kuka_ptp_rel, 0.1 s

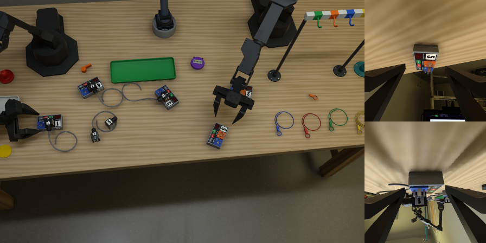R joints -35 26 109 38 86 -146, 371 -535 38, -7 79 -61, -100 -8 1, 66. L joints 39 19 103 -7 21 11, 479 145 73, 50 -34 -79, 56 83 0, 66. Camera 1023 -213 1412, -38 14 -92, 19 98 7

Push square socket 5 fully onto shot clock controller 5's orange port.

R: PTP_REL {A1 0.71, A2 -2.29, A3 -0.90, A4 -1.09, A5 1.17, A6 4.67}
R: GRIP(65.5)
